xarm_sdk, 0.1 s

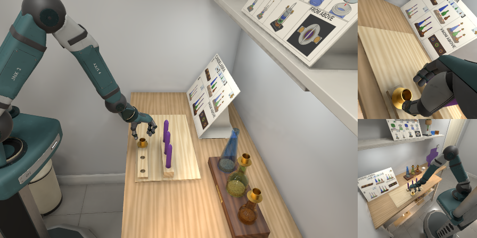R 388 352 83, 0 0 -100, 70 71 0, 45, tips 15 17 124, 21 77 125, 4 77 125. Base. Camera 634 -458 793, -10 80 -59, 98 17 7
arm.set_servo_cartesian([388.1, 352.2, 83.4, -179.8, 0.1, 135.3])
arm.set_gripper_position(402)
arm.move_thumb(15.4, 16.9, 124.3)
arm.move_index(20.9, 77.1, 124.9)
arm.move_middle(4.3, 77.4, 125.4)
base.move(0.0, 0.0, 0.0)

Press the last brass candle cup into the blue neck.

arm.set_servo_cartesian([387.2, 352.8, 83.2, -180.0, 0.1, 135.2])
arm.set_gripper_position(401)
arm.move_thumb(15.5, 16.7, 124.3)
arm.move_index(20.8, 77.2, 124.8)
arm.move_middle(4.4, 77.5, 125.4)
base.move(0.1, 0.0, 0.0)
